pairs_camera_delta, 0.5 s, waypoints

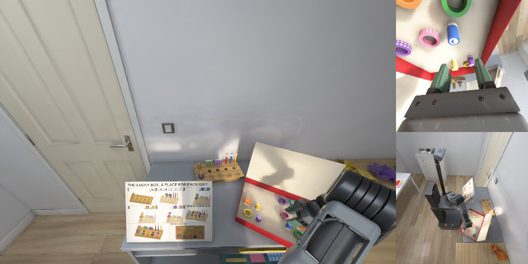R 458 419 651, -46 66 59, -41 43 -81, 51. Base. Camera 808, 0 -85 -53

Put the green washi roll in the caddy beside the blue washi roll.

position x=+44 y=+45 z=-17 rotation rx=+3.8 ry=+2.7 rz=+0.8 | base forward=+0 left=+0 turn_left=+0.0
